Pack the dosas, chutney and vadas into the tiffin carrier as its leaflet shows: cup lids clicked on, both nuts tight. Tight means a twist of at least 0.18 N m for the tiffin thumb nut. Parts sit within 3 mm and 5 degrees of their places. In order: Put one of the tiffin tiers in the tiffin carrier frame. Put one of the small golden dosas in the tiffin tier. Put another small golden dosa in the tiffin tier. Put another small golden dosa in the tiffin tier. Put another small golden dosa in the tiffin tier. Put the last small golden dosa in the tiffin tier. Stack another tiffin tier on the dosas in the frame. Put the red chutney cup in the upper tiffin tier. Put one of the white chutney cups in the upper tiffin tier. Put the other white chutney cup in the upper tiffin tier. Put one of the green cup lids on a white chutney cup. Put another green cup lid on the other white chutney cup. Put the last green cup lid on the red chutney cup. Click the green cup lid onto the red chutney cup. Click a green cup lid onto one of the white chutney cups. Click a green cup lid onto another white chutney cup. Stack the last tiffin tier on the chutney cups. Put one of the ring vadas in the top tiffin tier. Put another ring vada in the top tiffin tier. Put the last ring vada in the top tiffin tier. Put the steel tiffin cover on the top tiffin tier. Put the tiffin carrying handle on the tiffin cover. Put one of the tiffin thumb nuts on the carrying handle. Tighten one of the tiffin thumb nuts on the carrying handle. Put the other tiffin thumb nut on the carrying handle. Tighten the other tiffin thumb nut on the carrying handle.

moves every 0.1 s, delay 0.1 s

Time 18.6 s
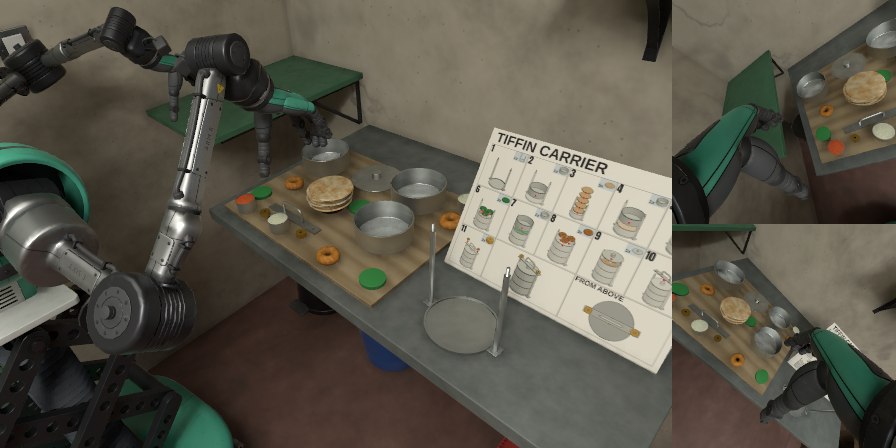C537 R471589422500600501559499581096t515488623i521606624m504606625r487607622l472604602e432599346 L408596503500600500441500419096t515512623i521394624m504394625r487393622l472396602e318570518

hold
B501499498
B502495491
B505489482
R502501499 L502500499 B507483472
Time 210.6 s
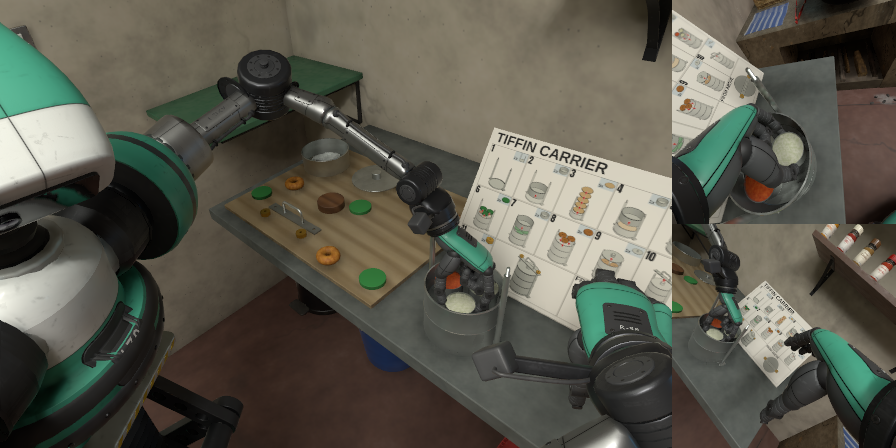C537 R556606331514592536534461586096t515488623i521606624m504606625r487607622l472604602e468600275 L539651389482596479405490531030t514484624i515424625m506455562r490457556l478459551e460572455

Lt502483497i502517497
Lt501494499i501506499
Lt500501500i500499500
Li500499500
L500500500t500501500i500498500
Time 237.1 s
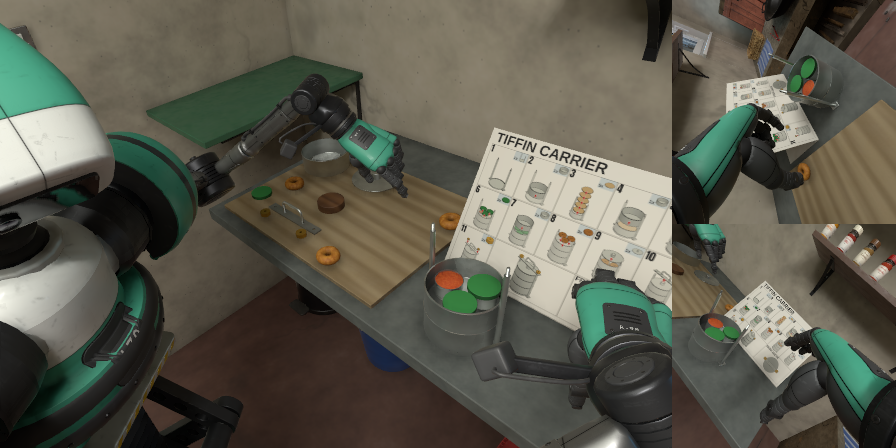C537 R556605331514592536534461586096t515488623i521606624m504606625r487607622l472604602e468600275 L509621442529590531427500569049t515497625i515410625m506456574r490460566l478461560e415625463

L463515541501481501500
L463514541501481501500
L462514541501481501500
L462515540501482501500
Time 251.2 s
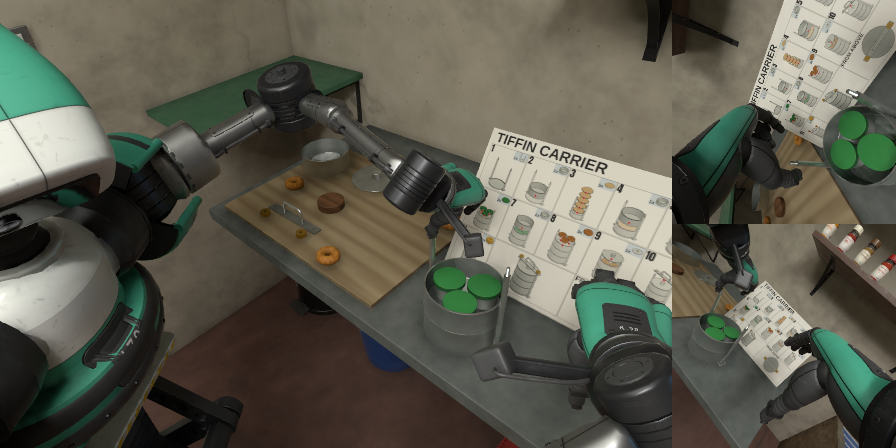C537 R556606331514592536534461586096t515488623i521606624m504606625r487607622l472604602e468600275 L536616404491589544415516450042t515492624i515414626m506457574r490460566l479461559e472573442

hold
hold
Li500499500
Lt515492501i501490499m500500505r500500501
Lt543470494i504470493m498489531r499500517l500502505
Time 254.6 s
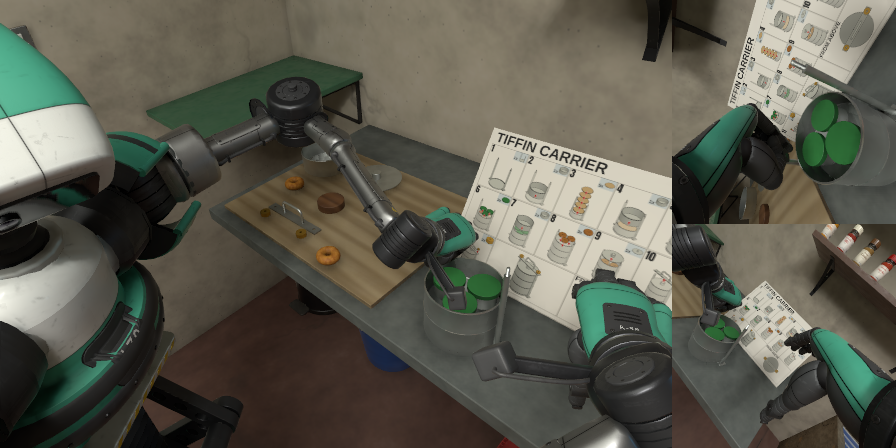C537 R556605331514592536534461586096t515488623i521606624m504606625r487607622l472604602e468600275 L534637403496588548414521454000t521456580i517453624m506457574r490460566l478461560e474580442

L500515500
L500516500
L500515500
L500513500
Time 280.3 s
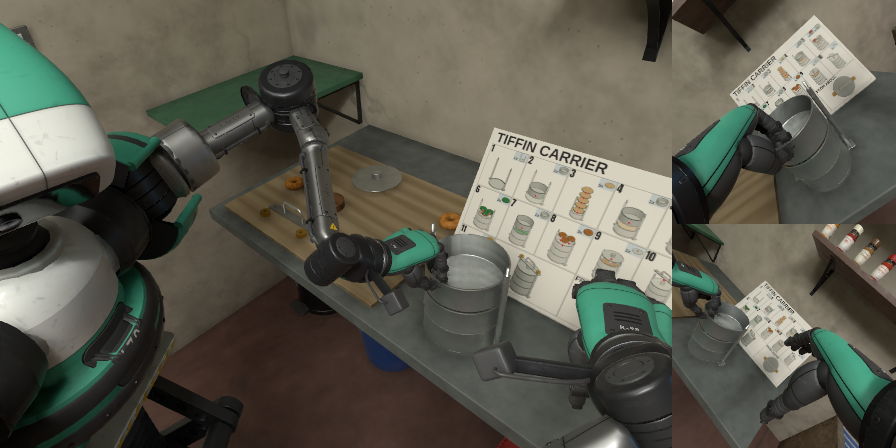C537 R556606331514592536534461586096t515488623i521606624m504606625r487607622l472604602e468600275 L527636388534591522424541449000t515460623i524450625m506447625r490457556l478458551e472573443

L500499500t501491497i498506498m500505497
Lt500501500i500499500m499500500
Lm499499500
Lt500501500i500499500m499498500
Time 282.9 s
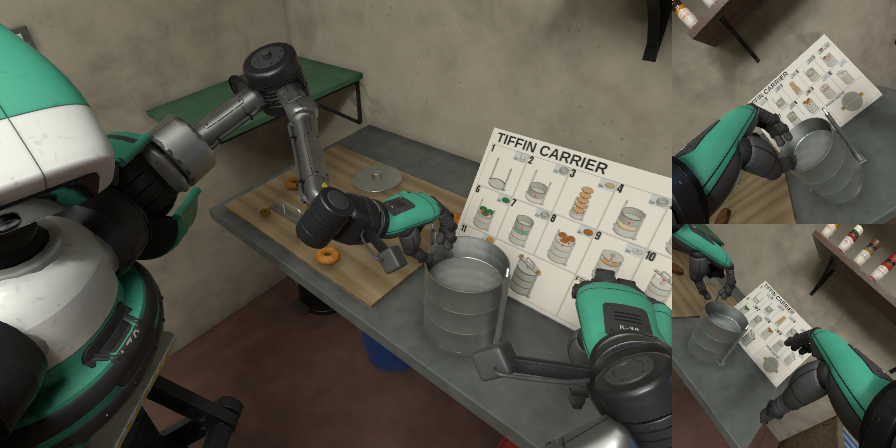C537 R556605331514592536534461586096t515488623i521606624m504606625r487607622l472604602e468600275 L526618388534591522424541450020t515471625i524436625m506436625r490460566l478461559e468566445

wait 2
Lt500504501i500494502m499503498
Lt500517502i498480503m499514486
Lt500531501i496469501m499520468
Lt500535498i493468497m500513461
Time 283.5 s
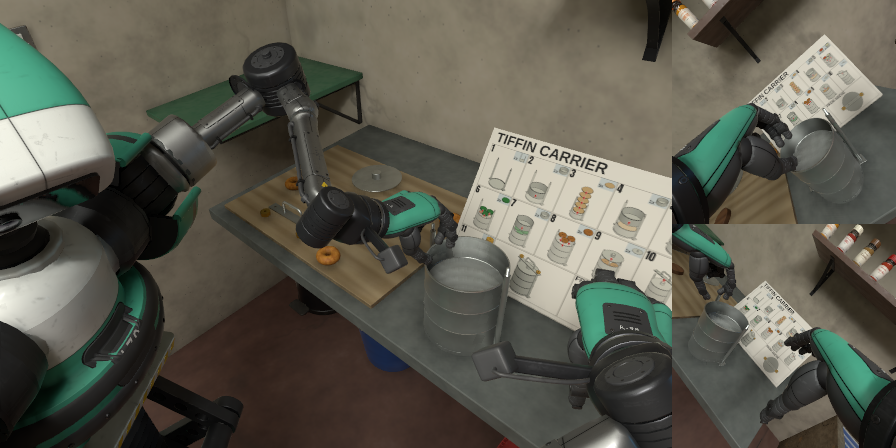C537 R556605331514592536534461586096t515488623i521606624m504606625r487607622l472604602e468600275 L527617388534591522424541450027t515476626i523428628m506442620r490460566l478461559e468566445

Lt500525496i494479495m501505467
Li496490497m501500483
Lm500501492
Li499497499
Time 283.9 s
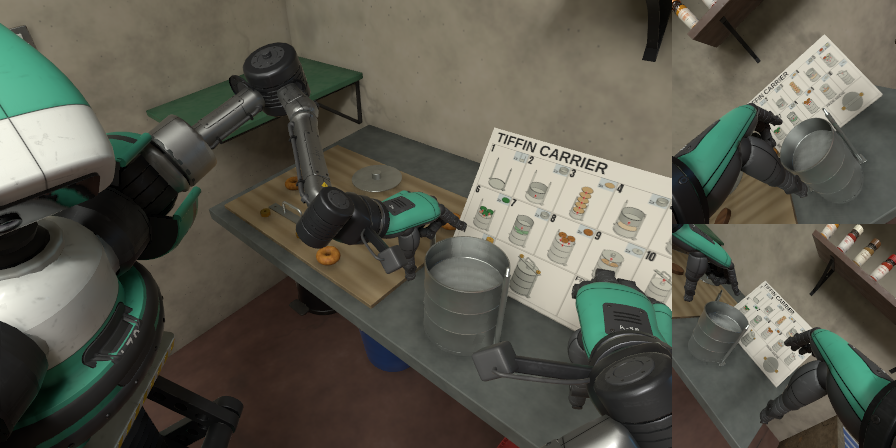C537 R556605331514592536534461586096t515488623i521606624m504606625r487607622l472604602e468600275 L527617388534591522424541450070t515511623i516397625m506456577r490460566l478461559e468566445

L500499501t500498501i499503501
L498499509500500501500t500492501i499510501
L497499519500499502500t500489501i500512501
L494500533500499503500t500487501i500511500
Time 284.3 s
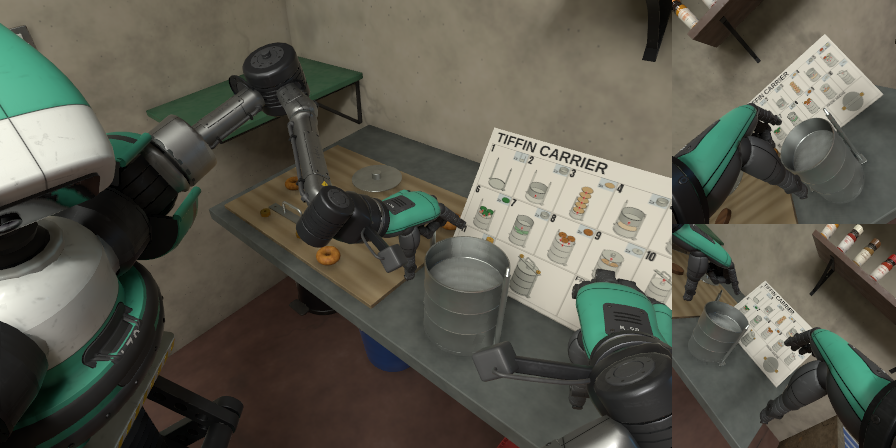C537 R556606331514592536534461586096t515488623i521606624m504606625r487607622l472604602e468600275 L526617389534591522424540450067t515510624i515400625m506457574r490460566l478461559e467567446

L492500545501499505500i500505500
L491500553501499505500
L491499555501498505500t500504499i500502500
L490499555501498506500t500496500i501511500m501500499r500500499l501500499
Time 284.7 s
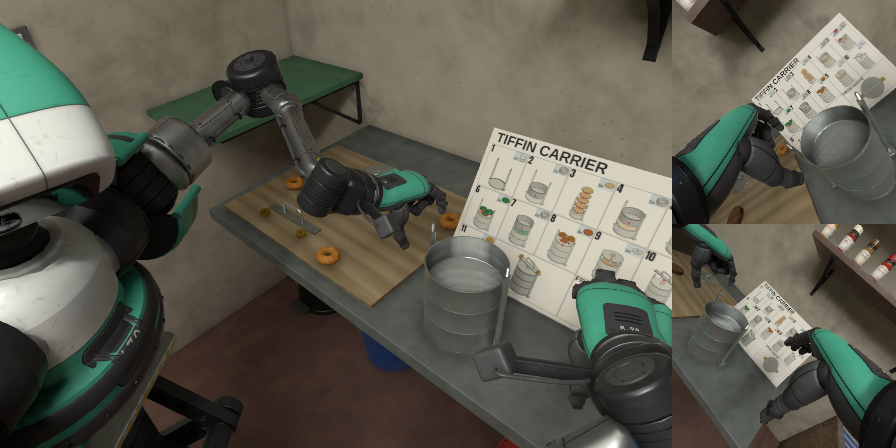C537 R556605331514592536534461586096t515488623i521606624m504606625r487607622l472604602e468600275 L523617406528593523422536449048t515496625i515410625m506457574r490460566l478461559e454573459

L490500555502498506500t500500499i500501500m501500500r500501500l501500500
L491505555502498506500t500499499i500497500r500500501
L490509555501498505500t500501500m500500501r500500501l500500501
L488513554501498505500e455533509
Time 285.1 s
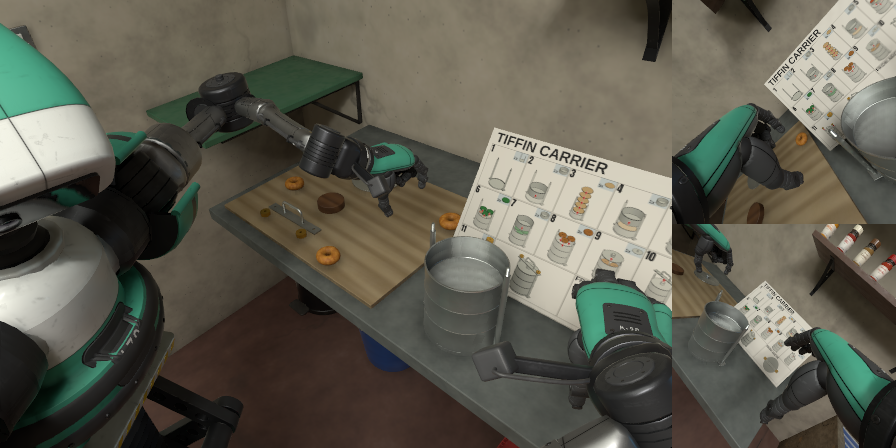C537 R556605331514592536534461586096t515488623i521606624m504606625r487607622l472604602e468600275 L519618429520595525421531447047t515496624i515413626m507457574r490460566l479461559e435585470

L483515552502498505500t500499500e457534504
L477516547502498506500
L472516545501498506500
L469516544501499505500
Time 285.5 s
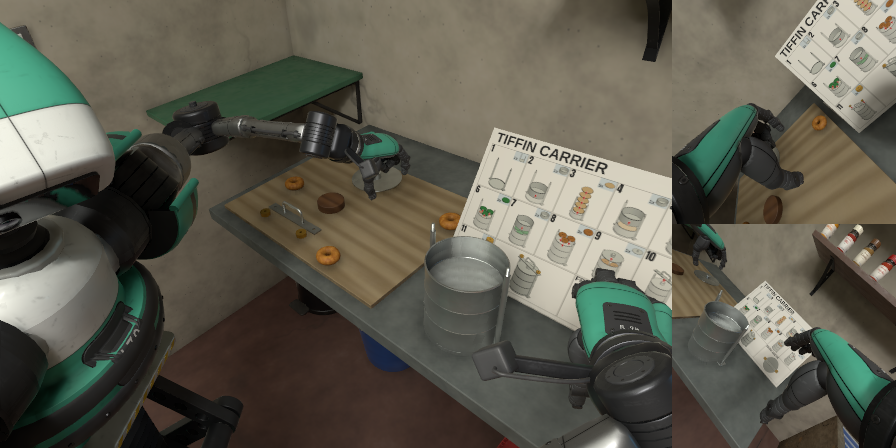C537 R556605331514592536534461586096t515488623i521606624m504606625r487607622l472604602e468599275 L512624450511596527420525446047t515496625i515411625m507457574r490460566l479461560e417598472

L468516544502499505500
L467516543502498506500e458521487
L468516543502498506500
L468516543501498505500
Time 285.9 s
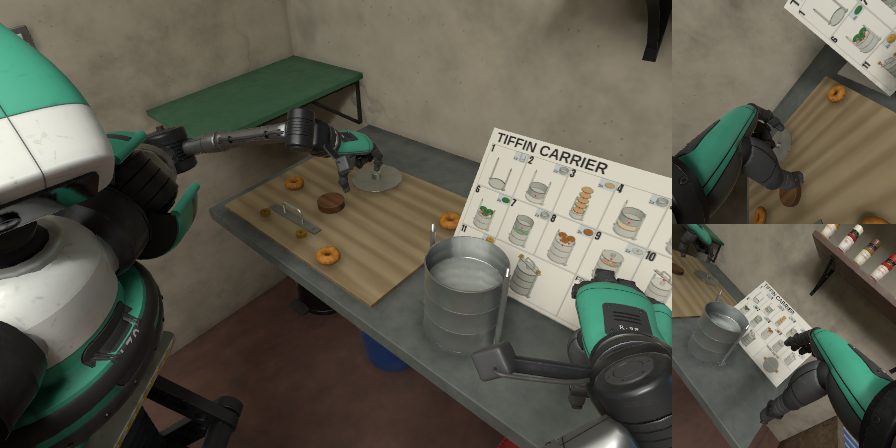C537 R556605331514592536534461586096t515488623i521606624m504606625r487607622l472604602e468600275 L498631468503596529419519444047t515496624i515411625m507457574r490460566l479461560e398608468

L468516543501498505500
L467516543501498506500e470505485
L468516544502498506500e474504486
L468516544502498506500e477502487
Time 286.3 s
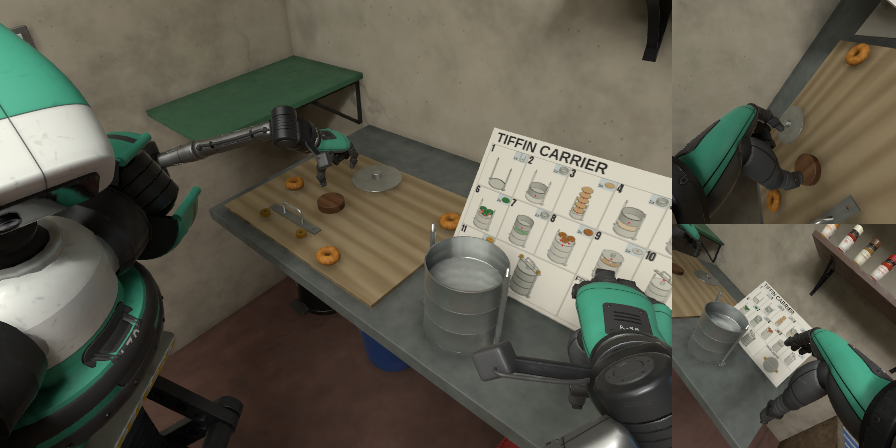C537 R556605331514592536534461586096t515488623i521606624m504606625r487607622l472604602e468599275 L485638486495595530419514443047t515496624i515411625m507457574r490460566l479461560e383612462

L468517543502498505500e477492490
L468516543501498505500e480483494
L467516543501499506500e485483496
L468516543501499506500e486478498
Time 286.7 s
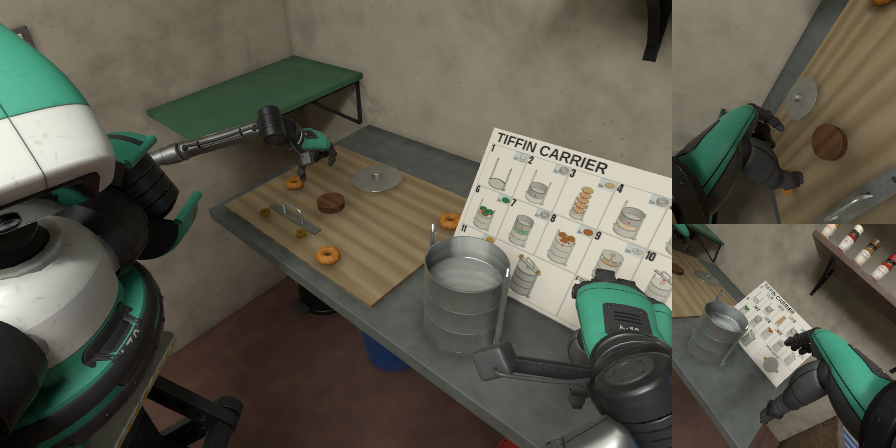C537 R556606331514592536534461586096t515488623i521606624m504606625r487607622l472604602e468600275 L471645504487594532420508441047t515496624i515411625m507457574r490460566l479461560e374609458

L468517543502498505500
L469516541502498505500
L472516536502499505500
L481515525501499504500e500492502
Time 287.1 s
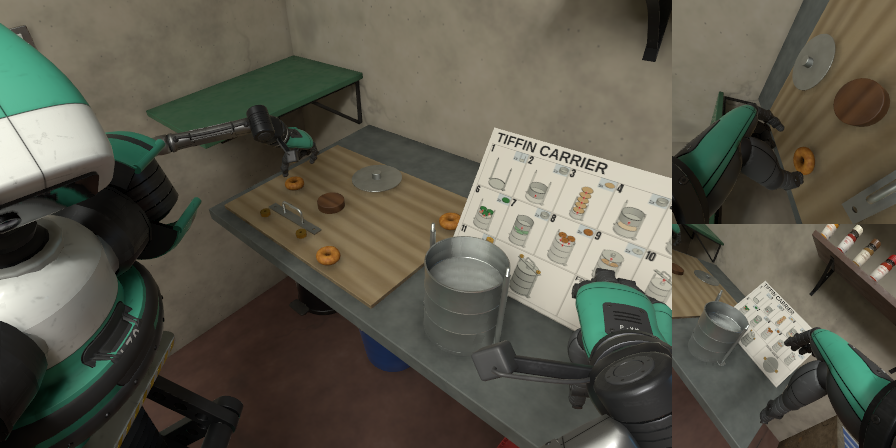C537 R556605331514592536534461586096t515488623i521606624m504606625r487607622l472604602e468599275 L457651521478592533421503439047t515496624i515411625m507457574r490460566l479461560e371602457

L491514512501499502500e502488504
L498509504
hold
L500500500500500500500
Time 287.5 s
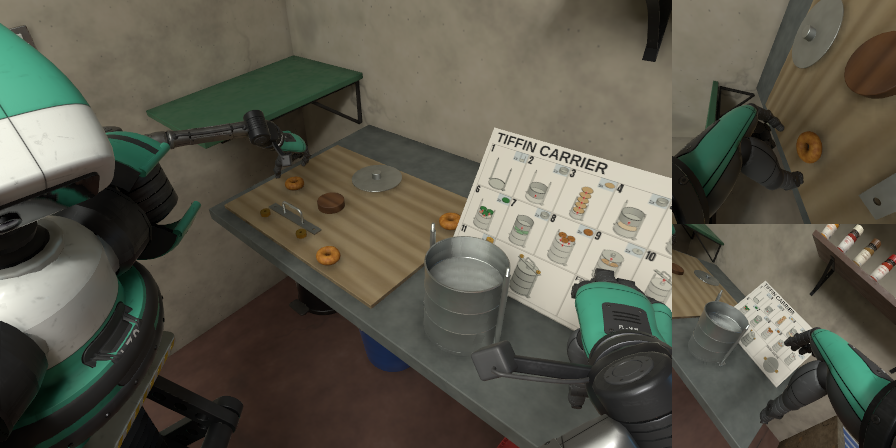C537 R556606331514592536534461586096t515488623i521606624m504606625r487607622l472604602e468600275 L452657528474591533421500438047t515496624i515411625m507457574r490460566l479461560e371599458

hold
hold
L500505500e502497502
L500511500e503495503
L500515501e504492504
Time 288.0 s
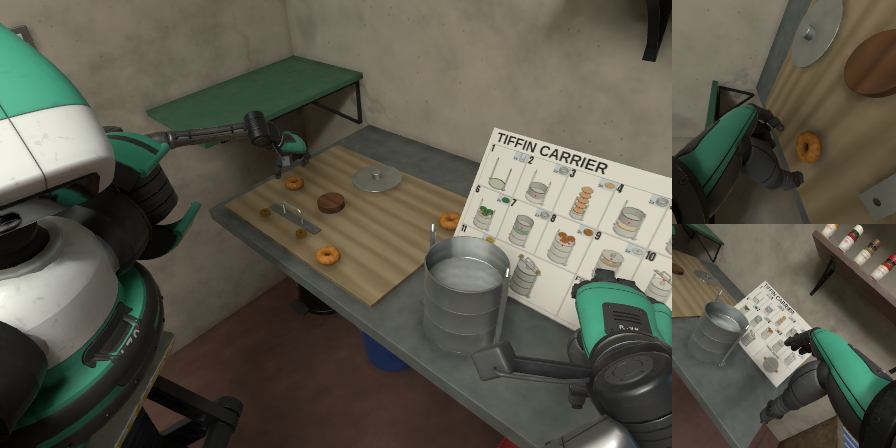C537 R556605331514592536534461586096t515488623i521606624m504606625r487607622l472604602e468600275 L452658528474591533421500438047t515496624i515411625m507457574r490460566l479461560e371598458

L499516501e505496504
L500514500e504498503
L500513500e504498503
L499512500e504496503
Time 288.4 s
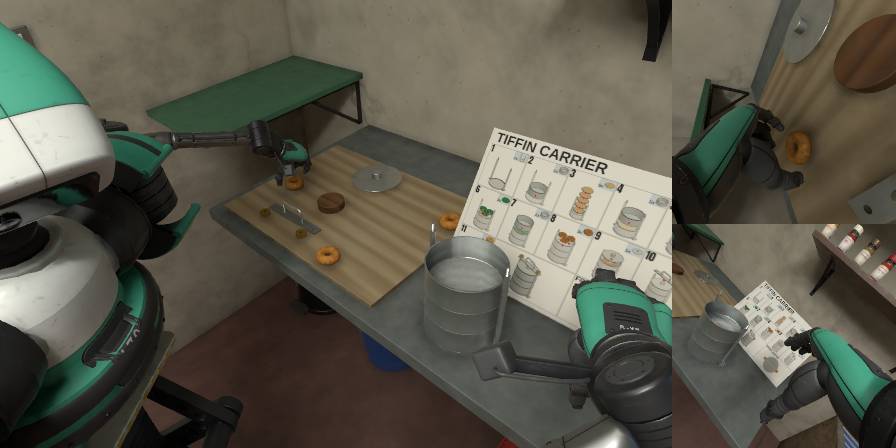C537 R556605331514592536533461586096t515488623i521606624m504606625r487607622l472604602e468599275 L452664529474591533421500438047t515496624i515411625m507457574r490460566l479461560e373596460

L500510500e504496503
Le502495502
hold
hold
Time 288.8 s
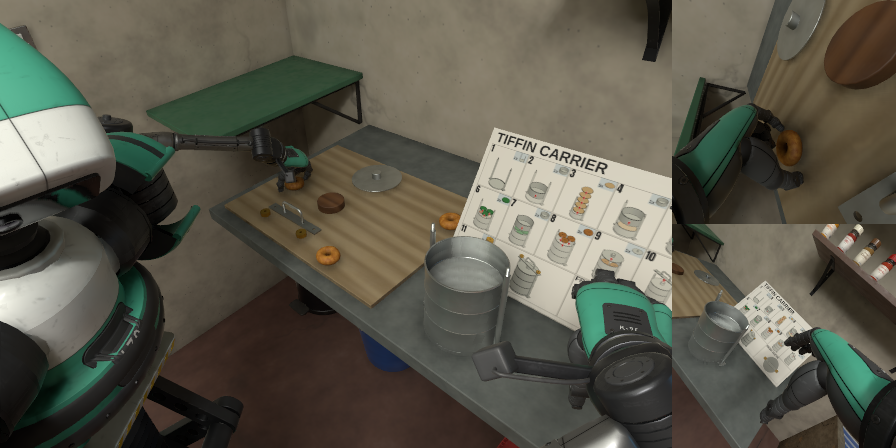C537 R556605331514592536534461586096t515488623i521606624m504606625r487607622l472604602e468600275 L452668529474591533421500438047t515496624i515411625m507457574r490460566l479461560e374595461

L499500500t500498500i500502500
Lt500495500i500505500
hold
Lt500496500i500505500
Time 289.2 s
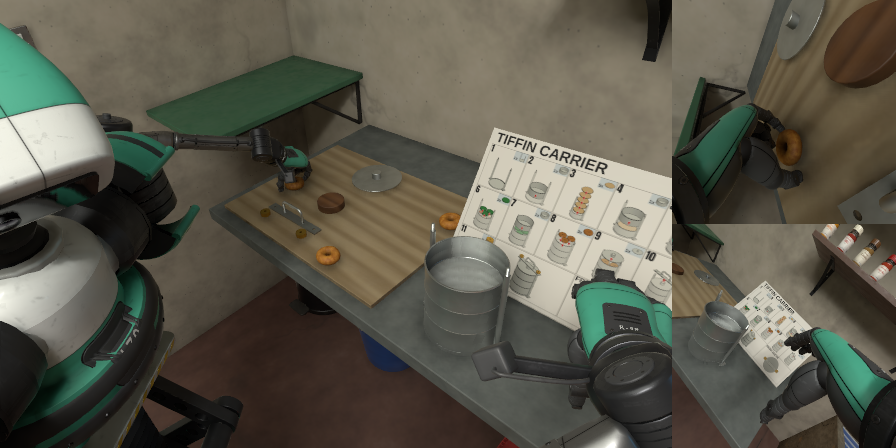C537 R556606331514592536534461586096t515488623i521606624m504606625r487607622l472604602e468599275 L452668529474591533421500438043t515493624i515414625m507457574r490460566l479461560e374594461

Lt500496500i500505500
Lt500496500i500505500
Lt500496500i500505500
Lt500497500i500505500
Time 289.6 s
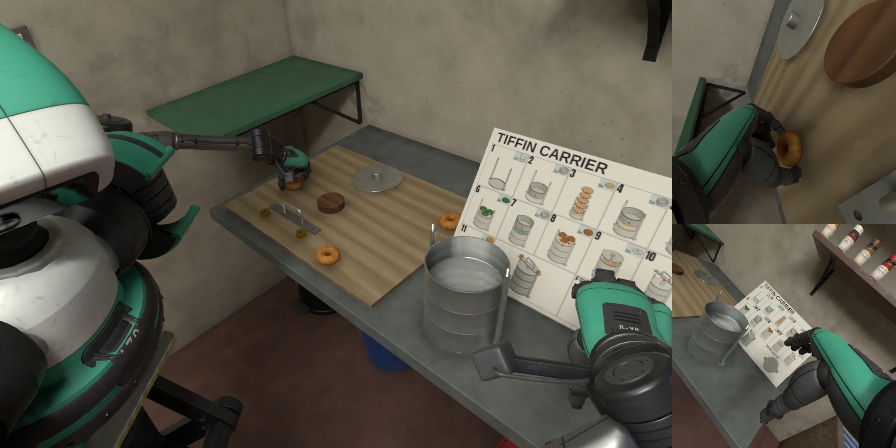C537 R556605331514592536534461586096t515488623i521606624m504606625r487607622l472604602e468599275 L452668529474591533421500438035t515488624i515420626m507457574r490460566l479461560e374594461

Lt500501500i500501500
Lt500495500i500505500m500500498r500500498l500500499
L500498500t500493499i500506499m500500497r500500497l500500497
L500491500t501491499i501508499m500500497r500500497
L501481499i501508499m500500497r500500497l501500497
L503468495m500500497r500500497e496490498
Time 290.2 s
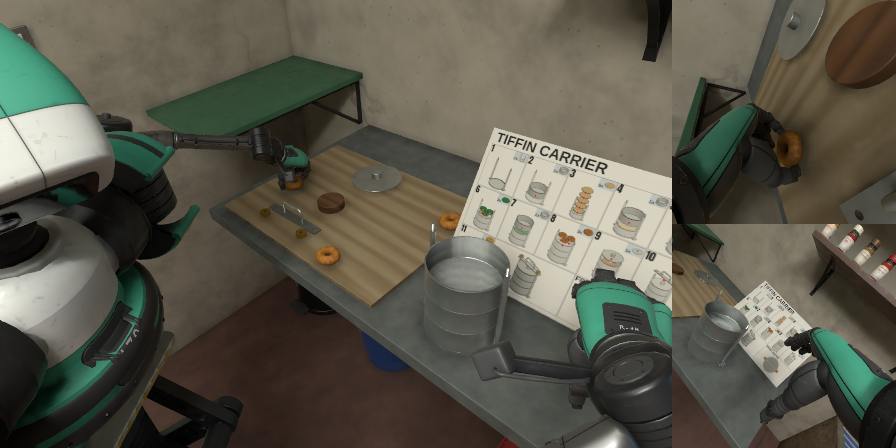C537 R556605331514592536534461586096t515488623i521606624m504606625r487607622l472604602e468599275 L452667529474591534421501438033t515487624i515422625m507457572r490460564l479461557e374594461

L508459489m500500497r500500497l501499498e495490497
L518463477m500500497r500500497l500500498
L528473466
L534480459m500500497r500499498l500499498
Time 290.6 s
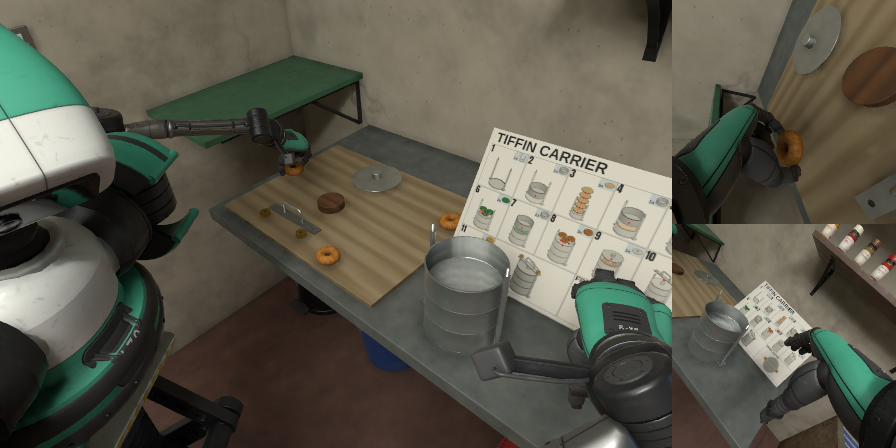C537 R556606331514592536534461586096t515488623i521606624m504606625r487607622l472604602e468600275 L455653524475591534421501438033t515487624i515422625m507457568r490460560l479460555e372590460

L535483458
L535483458e521503512
L535483458t500492499m500499499r499499499
L535483457
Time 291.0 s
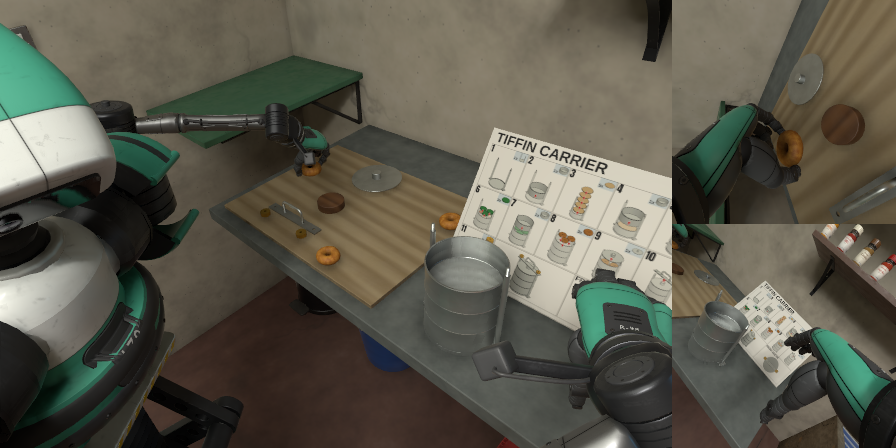C537 R556605331514592536534461586096t515488623i521606624m504606625r487607622l472604602e468600275 L470645507475591534421501438033t515487624i515422625m507457565r490459559l479459553e379589464

L535484457
L535484457
L535484458
L535483458
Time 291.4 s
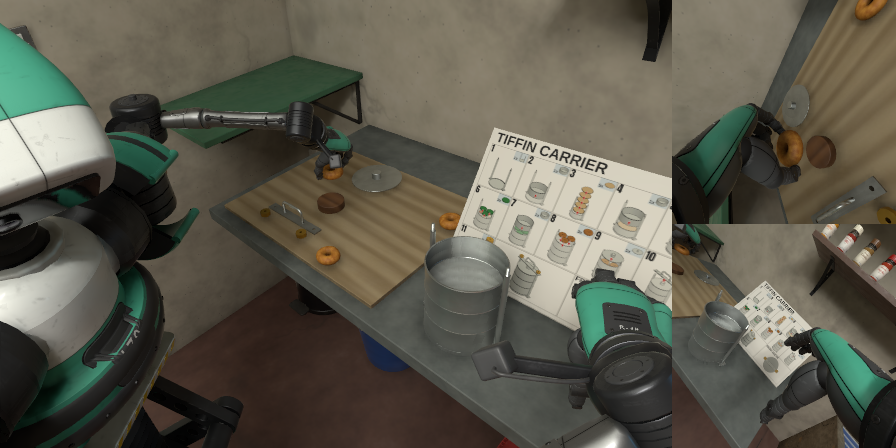C537 R556605331514592536534461586096t515488623i521606624m504606625r487607622l472604602e468600275 L484639490475591534421501438033t515487624i515422625m507456564r490459558l479459553e392589470

L536483459
L538484461
L541485463
L544485467
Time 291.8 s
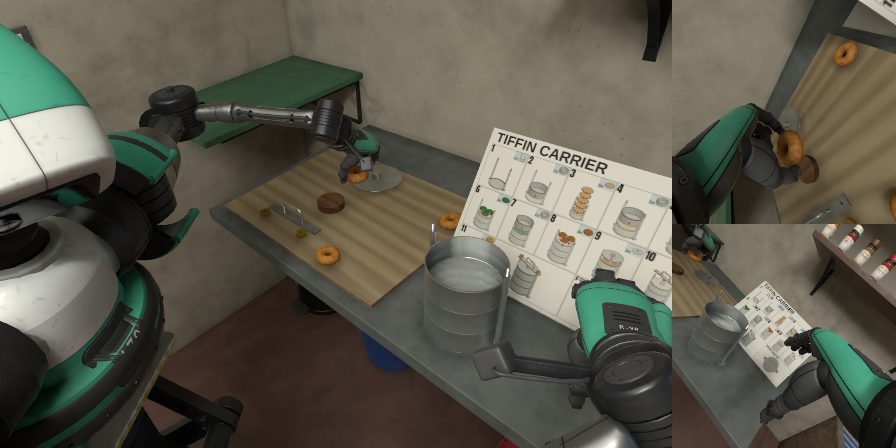C537 R556605331514592536534461586096t515488623i521606624m504606625r487607622l472604602e468600275 L499632473474591533421501438033t515487624i515422625m507456564r490459558l479459553e412588473

L545485469
L541485465
L534484459e551494484
L522484453e542493483
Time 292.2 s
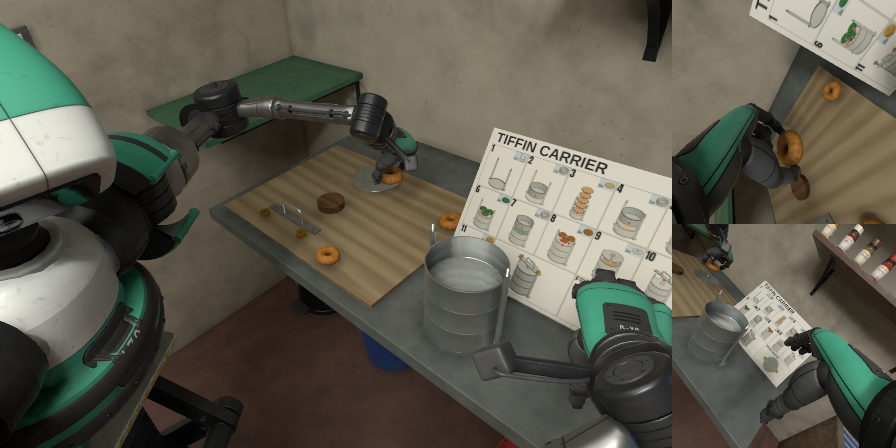C537 R556606331514592536534461586096t515488623i521606624m504606625r487607622l472604602e468600275 L517626460474591533421500438033t515487624i515422625m507456564r490459558l479459553e435587470

L511483448e537492482
L504486445e534493481
L503488444
L508491446e536489473
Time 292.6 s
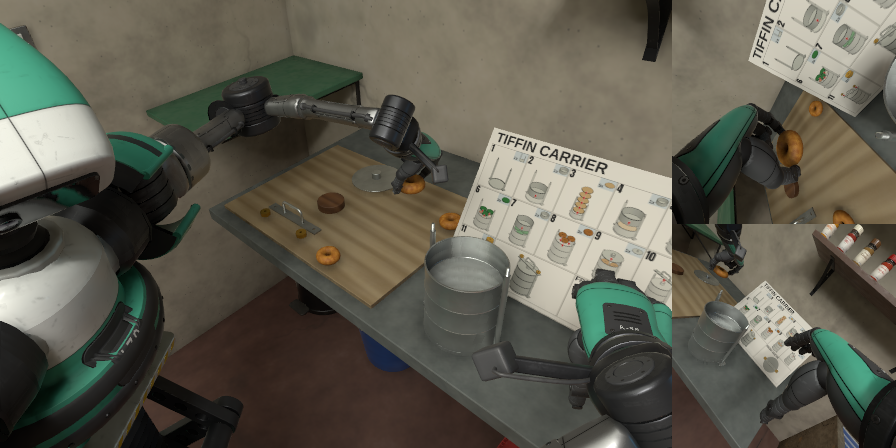C537 R556605331514592536534461586096t515488623i521606624m504606625r487607622l472604602e468600275 L523620439474591533421500438033t515487624i515422625m507456564r490459558l479459553e451584463

L515495447e537484468
L522497448e537483463
L524502450e534486461
L521512459e527488464
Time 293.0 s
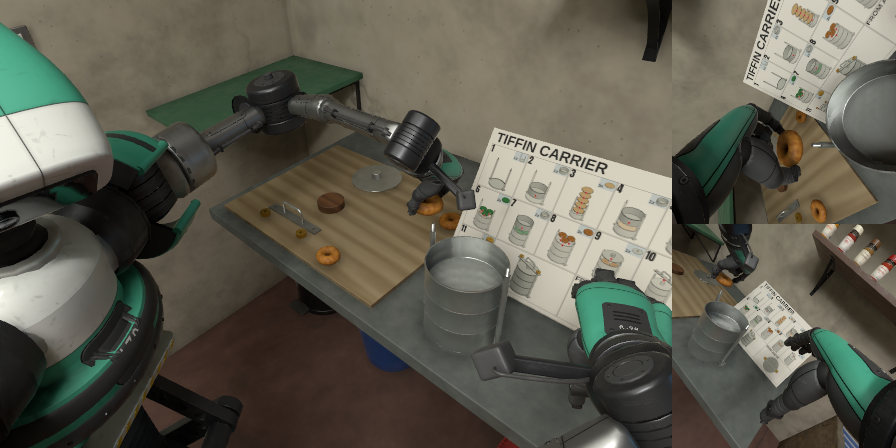C537 R556606331514592536534461586096t515488623i521606624m504606625r487607622l472604602e468599275 L529617417474591533421500438033t515487624i515422625m507456564r490459558l479459553e467579450

L515523471e518492473
L508525485500500499500e510497484
L502521496
L500511500
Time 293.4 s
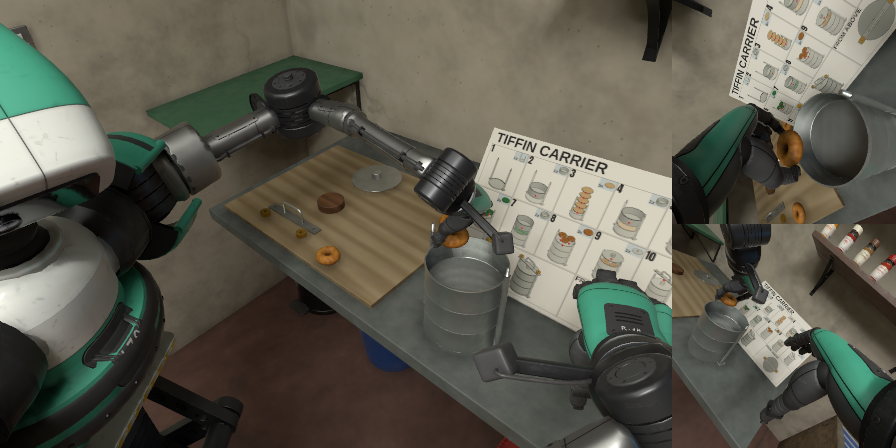C537 R556606331514592536534461586096t515488623i521606624m504606625r487607622l472604602e468600275 L536625404474590534421500438033t515487624i515422625m507456564r490459558l479459553e475575439

L499505501
hold
hold
L498505499
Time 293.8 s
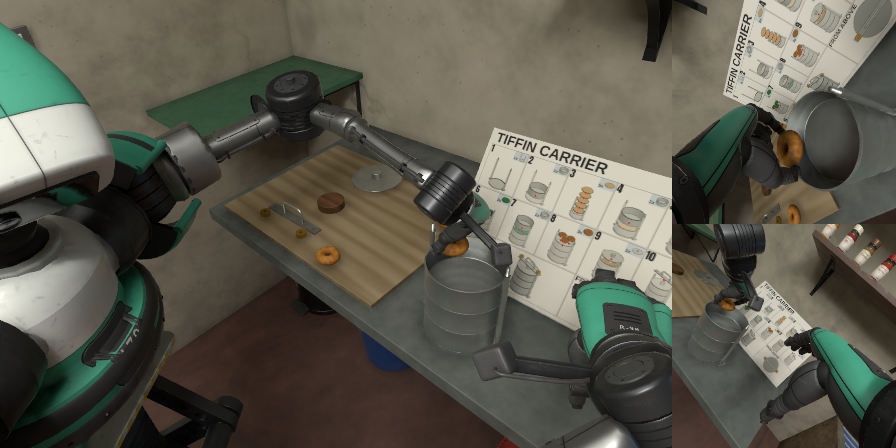C537 R556606331514592536534461586096t515488623i521606624m504606625r487607622l472604602e468599275 L536628404474591534421501438033t515487624i515422625m507456564r490459558l479459553e475576439

L498512499
L499521500
L500526500
L500524500
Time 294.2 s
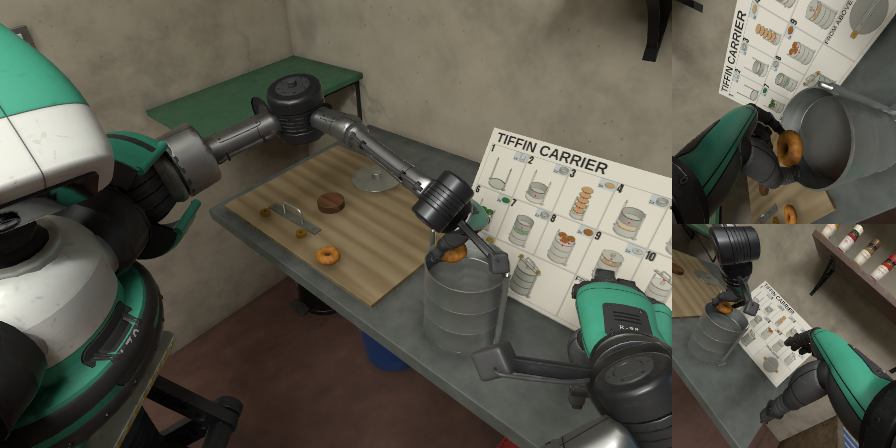C537 R556605331514592536534461586096t515488623i521606624m504606625r487607622l472604602e468599275 L536633404474591534421501438033t515487624i515422625m507456564r490459558l479459553e476578439

L499517500
L499508500
hold
hold
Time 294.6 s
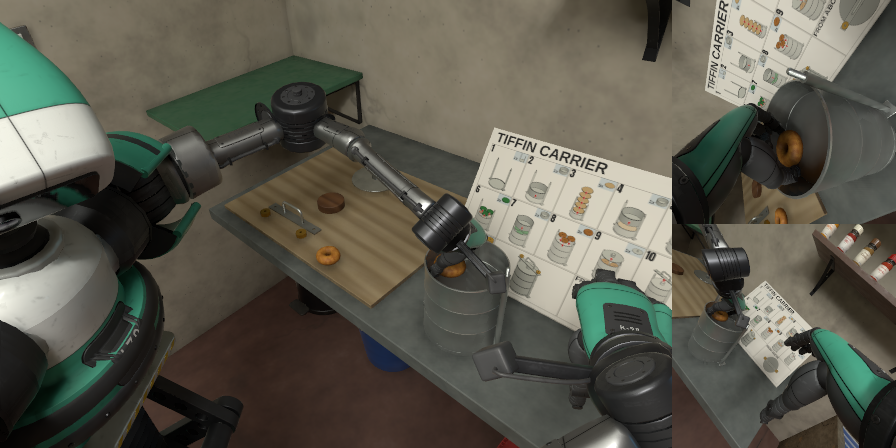C537 R556606331514592536534461586096t515488623i521606624m504606625r487607622l472604602e468599275 L536640404474591534421501438033t515487624i515422625m507456564r490459558l479459553e476582438

L500501500
L501503500
L501504500
L500504500
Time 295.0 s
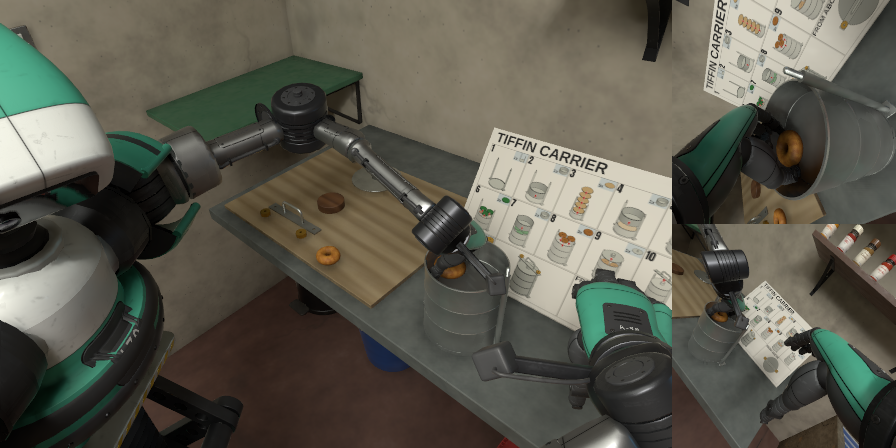C537 R556605331514592536534461586096t515488623i521606624m504606625r487607622l472604602e468599275 L536641404474591534421501438033t515487624i515422625m507456564r490459558l479459553e476582438

hold
Lt500494500i501506499
L500500500t500498500i500502500
Lt500501500i500499500
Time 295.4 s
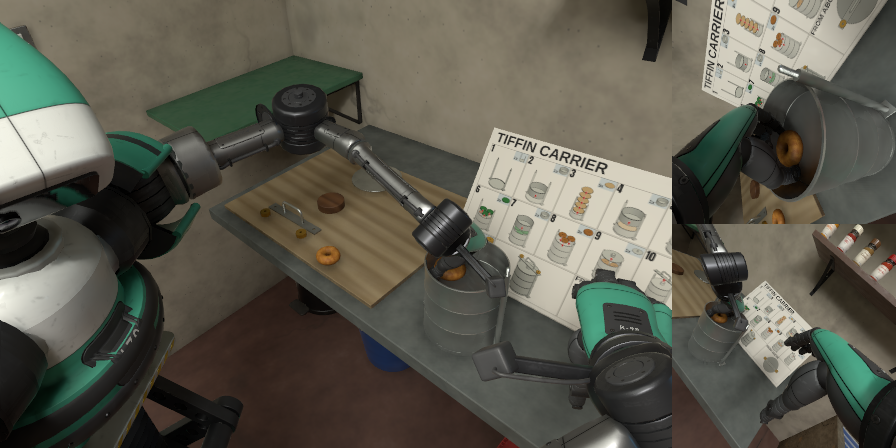C537 R556605331514592536534461586096t515488623i521606624m504606625r487607622l472604602e468599275 L536642404474591534421501438034t515487624i515422625m507456564r490459558l479459553e476582438

Lt500501500i500498500
Lt500502500i500498500
Lt500502500i500498500
Lt500503500i500497500
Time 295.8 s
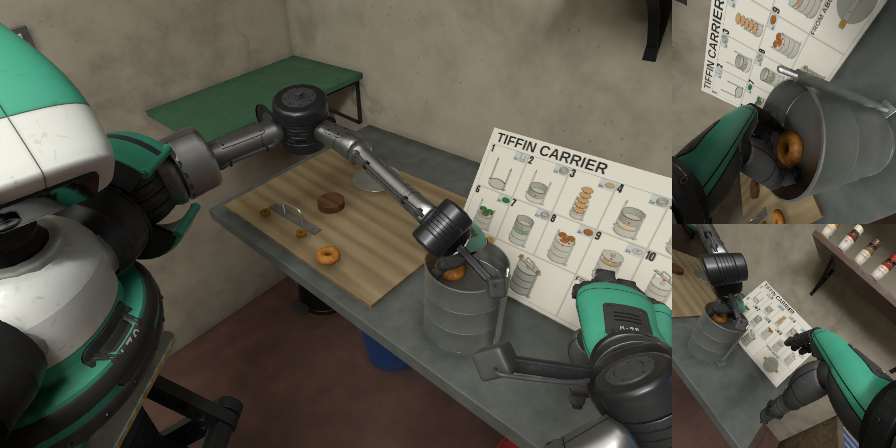C537 R556605331514592536534461586096t515488623i521606624m504606625r487607622l472604602e468599275 L536642404474591534421501438037t515489624i515419625m507456564r490459558l479459553e476582438

Lt500501500i500497500m500501504r500501503l500501502
Lm500500506r500502503l500500503
Lm500500506r500501506l500501503
Lm500500505l500500503
Lm500500504
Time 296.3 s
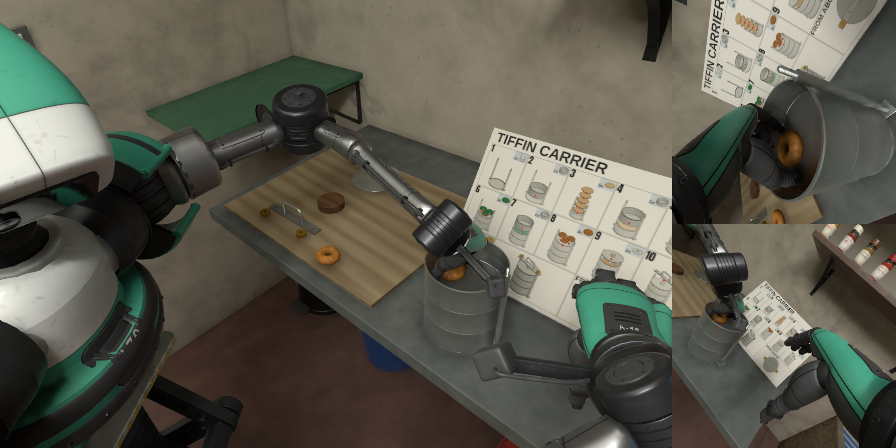C537 R556605331514592536534461586096t515488623i521606624m504606625r487607622l472604602e468599275 L536642404474591534421501438040t515490624i515417625m507456570r490460562l478460555e476582438

Lr500500502l500500502
hold
hold
Lt500495500i500505500l501501502
hold
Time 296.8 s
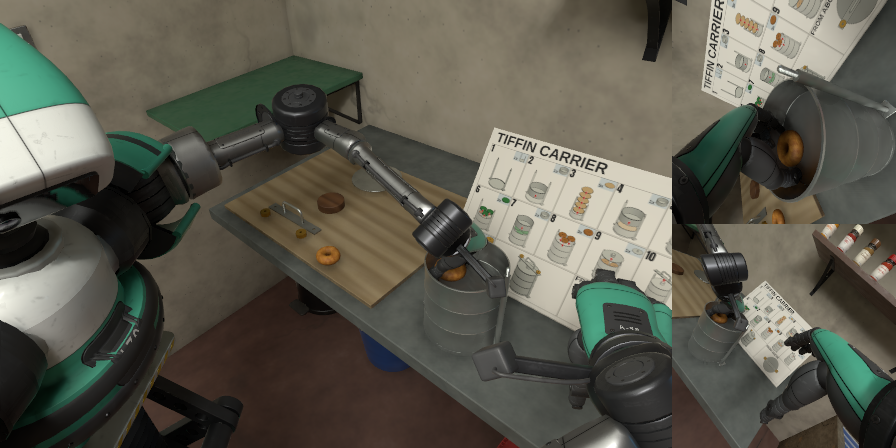C537 R556605331514592536534461586096t515488623i521606624m504606625r487607622l472604602e468599275 L536642404474591534421501438039t515490624i515417625m507456574r490460566l478460558e476582438

Lt500495500i500505500
Lt500501500i500501500
Lt500496500i500505500l500500499
Lt500493500i500507500m500500497r500500497l500500497
Ll501500497
L499499501t501491499i501508499m500500497r500500497
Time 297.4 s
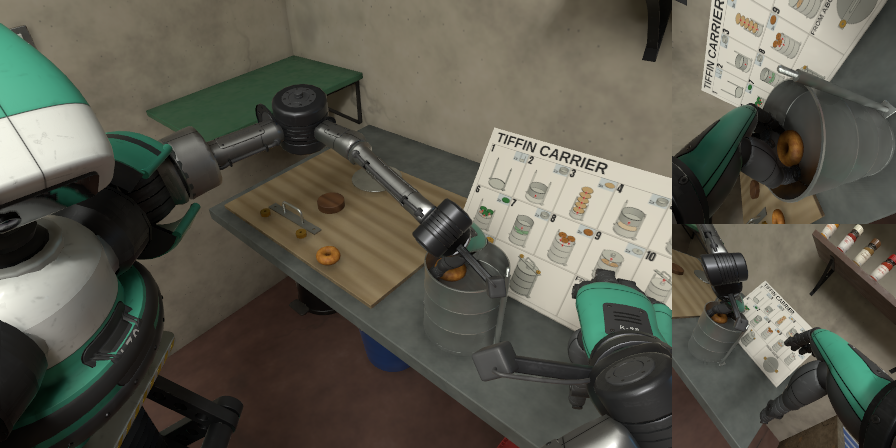C537 R556605331514592536534461586096t515488623i521606624m504606625r487607622l472604602e468599275 L536642404474591534421501438033t515487624i515422626m507456572r490460564l479461558e476582438

L499499502m500500497r500500497l501499498
Lm500500497l500500498
L500499501m500500497r500500497l500500498
Lm500500497r500499497l500500498
